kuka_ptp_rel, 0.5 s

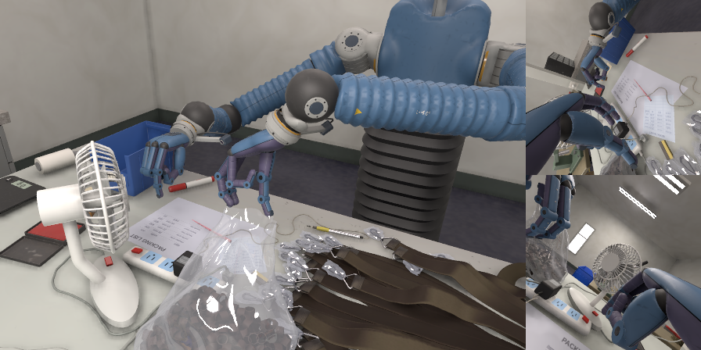R joints 47 50 -27 102 -151 41 -141, 905 -402 872, 62 17 -77, 78 -1 63, 0, tips 22 47 90, 16 41 142, 6 35 80, -9 31 71. L joints 99 9 -83 65 99 -60 -44, 906 -174 912, 27 3 -96, 3 100 4, 65, tips 15 -2 143, 24 -81 142, 7 -81 142, -9 -31 70. Torso joints 234. Camera 1455 145 1300, -78 -42 -46, -48 88 2

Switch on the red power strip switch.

R: PTP_REL {A1 -0.05, A2 0.09, A3 0.08, A4 0.35, A5 -0.09, A6 0.26, A7 0.19}
L: PTP_REL {A1 -0.03, A2 0.08, A3 0.00, A4 0.13, A5 -0.04, A6 0.03, A7 0.04}
L: GRIP(64.8)
